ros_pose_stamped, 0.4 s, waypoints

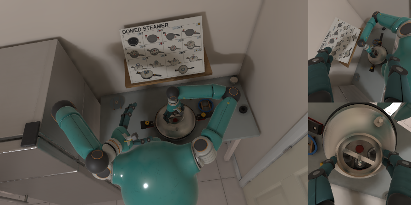R 350 -142 992, -2 0 -100, -49 87 1, 108, tips 0 -63 146, 12 62 147, -12 62 147. L 103 10 1434, 70 -55 -45, -67 -29 -68, 126, tips 0 75 145, 12 -74 147, -12 -74 147. Base. Camera -279 -93 2178, 53 5 -85, -11 -99 -12
right_pose: {position: {x: 0.3505, y: -0.1425, z: 0.9920}, orientation: {x: 0.252, y: -0.968, z: -0.001, w: 0.008}}
right_gripper: {position: 0.1076}
right_thumb: {thumb_x: 0.0000, thumb_y: -0.0630, thumb_z: 0.1462}
right_index: {index_x: 0.0115, index_y: 0.0617, index_z: 0.1471}
right_middle: {middle_x: -0.0115, middle_y: 0.0618, middle_z: 0.1468}
left_pose: {position: {x: 0.1034, y: 0.0098, z: 1.4338}, orientation: {x: -0.613, y: 0.592, z: -0.521, w: 0.051}}
left_gripper: {position: 0.1261}
left_thumb: {thumb_x: 0.0000, thumb_y: 0.0751, thumb_z: 0.1454}
left_index: {index_x: 0.0115, index_y: -0.0741, index_z: 0.1465}
left_middle: {middle_x: -0.0115, middle_y: -0.0741, middle_z: 0.1465}
base: {forward: 0.0000, left: 0.0000, turn_left: 0.000}

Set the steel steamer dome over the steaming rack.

right_pose: {position: {x: 0.3506, y: -0.1426, z: 0.9832}, orientation: {x: 0.252, y: -0.968, z: -0.002, w: 0.008}}
right_gripper: {position: 0.0927}
right_thumb: {thumb_x: 0.0000, thumb_y: -0.0418, thumb_z: 0.1481}
right_index: {index_x: 0.0115, index_y: 0.0444, index_z: 0.1489}
right_middle: {middle_x: -0.0115, middle_y: 0.0443, middle_z: 0.1487}
left_pose: {position: {x: 0.1031, y: 0.0099, z: 1.4339}, orientation: {x: -0.613, y: 0.592, z: -0.521, w: 0.051}}
base: {forward: 0.0000, left: 0.0001, turn_left: 0.000}
